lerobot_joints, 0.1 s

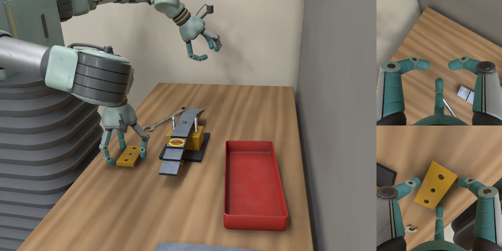R joints 81 10 -110 124 -141 96 89, 313 -1 860, 5 -2 -100, -100 0 -5, 84, tips 0 -51 147, 43 25 147, -42 25 147. L joints 93 75 -96 128 -158 95 -1, 497 419 1039, 57 25 -78, 75 -55 37, 41, tips 0 28 133, 25 -14 133, -25 -14 133. Torso joints 413. Base. Camera 698 -824 1368, -21 87 -44, 98 21 -4
{"right_j1.pos": 80.6, "right_j2.pos": 9.6, "right_j3.pos": -110.2, "right_j4.pos": 123.6, "right_j5.pos": -141.3, "right_j6.pos": 95.8, "right_j7.pos": 89.3, "right_grip.pos": 59, "right_thumb_x.pos": 0.0, "right_thumb_y.pos": -51.0, "right_thumb_z.pos": 146.6, "right_index_x.pos": 42.7, "right_index_y.pos": 24.5, "right_index_z.pos": 146.6, "right_middle_x.pos": -42.5, "right_middle_y.pos": 24.9, "right_middle_z.pos": 146.7, "left_j1.pos": 93.0, "left_j2.pos": 74.7, "left_j3.pos": -96.0, "left_j4.pos": 127.5, "left_j5.pos": -158.1, "left_j6.pos": 94.7, "left_j7.pos": -0.8, "left_grip.pos": 29, "left_thumb_x.pos": 0.0, "left_thumb_y.pos": 28.3, "left_thumb_z.pos": 132.8, "left_index_x.pos": 24.9, "left_index_y.pos": -14.3, "left_index_z.pos": 132.9, "left_middle_x.pos": -24.9, "left_middle_y.pos": -14.3, "left_middle_z.pos": 133.1, "t1.pos": 412.7, "forward.pos": 0.0, "left.pos": 0.0, "turn_left.pos": 0.0}

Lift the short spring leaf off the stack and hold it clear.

{"right_j1.pos": 81.1, "right_j2.pos": 9.6, "right_j3.pos": -109.8, "right_j4.pos": 124.0, "right_j5.pos": -140.8, "right_j6.pos": 96.1, "right_j7.pos": 89.3, "right_grip.pos": 59, "right_thumb_x.pos": 0.0, "right_thumb_y.pos": -50.1, "right_thumb_z.pos": 146.9, "right_index_x.pos": 43.3, "right_index_y.pos": 25.0, "right_index_z.pos": 147.1, "right_middle_x.pos": -42.7, "right_middle_y.pos": 25.0, "right_middle_z.pos": 146.7, "left_j1.pos": 93.7, "left_j2.pos": 74.7, "left_j3.pos": -95.8, "left_j4.pos": 127.6, "left_j5.pos": -157.6, "left_j6.pos": 95.3, "left_j7.pos": -1.4, "left_grip.pos": 29, "left_thumb_x.pos": 0.0, "left_thumb_y.pos": 28.2, "left_thumb_z.pos": 132.5, "left_index_x.pos": 24.7, "left_index_y.pos": -14.2, "left_index_z.pos": 132.7, "left_middle_x.pos": -24.7, "left_middle_y.pos": -14.1, "left_middle_z.pos": 133.0, "t1.pos": 412.7, "forward.pos": 0.1, "left.pos": 0.0, "turn_left.pos": 0.0}
